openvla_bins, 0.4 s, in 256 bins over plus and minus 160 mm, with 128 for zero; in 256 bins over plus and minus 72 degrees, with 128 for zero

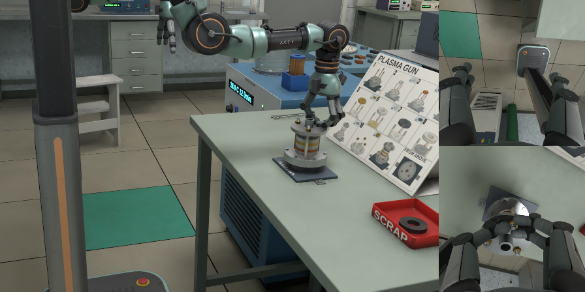R 262 -52 1331, -4 93 37, 69 30 -66, 1, tips 0 -10 128, 12 10 129, -12 5 128. L -176 -344 1725, -5 93 37, 33 36 -87, 126, tips 0 75 145, 12 -74 147, -12 -74 147. Base. Camera 554, 4 -93 -37

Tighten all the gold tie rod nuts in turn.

129 127 129 125 180 149 0 128 129 128 128 126 127 128 128 128 128 128 128 128 128 128 255 128 128 128 128 128 128 128 128 128 128 128 128
